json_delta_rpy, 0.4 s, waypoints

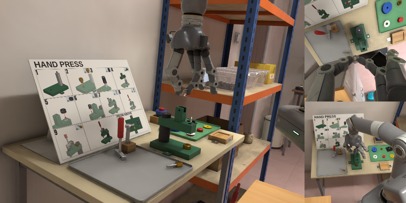R 467 -2 222, 0 -1 -100, -78 -63 1, 13, tips 0 -19 175, 30 102 174, 0 18 177, -30 94 177. Camera 508 816 343, 6 -98 -21, -99 -8 9

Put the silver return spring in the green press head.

{"arm": {"position": {"x": -29.9, "y": -28.7, "z": -57.1}, "rotation": {"roll": -0.5, "pitch": 0.8, "yaw": 20.0}, "grip": 0.00, "thumb": {"thumb_x": 0.0, "thumb_y": 8.6, "thumb_z": -2.9}, "index": {"index_x": 0.0, "index_y": 6.6, "index_z": -4.7}, "middle": {"middle_x": 0.0, "middle_y": -13.8, "middle_z": -4.9}, "ring": {"ring_x": 0.0, "ring_y": -0.2, "ring_z": 0.1}}}
